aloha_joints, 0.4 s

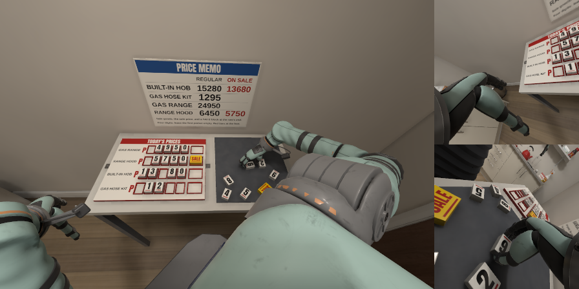R joints -31 60 13 98 122 -72 -61, 230 -478 26, 0 0 -100, 56 83 0, 35, tips 13 17 104, 17 63 105, 3 64 105. L joints 26 -7 -20 130 57 -164 91, 396 81 218, 0 0 -100, -100 0 0, 81, tips 13 10 103, 18 -89 104, 3 -90 105. Torso joints 305. Base. Head -47 47. Camera 79 -61 631, 42 -50 -76, -73 -69 5
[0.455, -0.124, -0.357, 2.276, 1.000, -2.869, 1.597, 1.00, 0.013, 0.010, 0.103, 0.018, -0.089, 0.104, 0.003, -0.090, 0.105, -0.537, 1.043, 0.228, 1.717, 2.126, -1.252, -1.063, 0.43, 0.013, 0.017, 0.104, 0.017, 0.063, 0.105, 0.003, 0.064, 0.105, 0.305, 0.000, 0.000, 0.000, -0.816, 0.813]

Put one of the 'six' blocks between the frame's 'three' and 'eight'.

[0.455, -0.123, -0.357, 2.275, 1.000, -2.867, 1.597, 1.00, 0.013, 0.010, 0.103, 0.018, -0.089, 0.104, 0.003, -0.090, 0.105, -0.525, 1.133, 0.239, 1.806, 2.177, -1.291, -0.997, 0.25, 0.014, 0.025, 0.103, 0.018, 0.057, 0.104, 0.004, 0.061, 0.105, 0.305, 0.000, 0.000, 0.000, -0.816, 0.813]
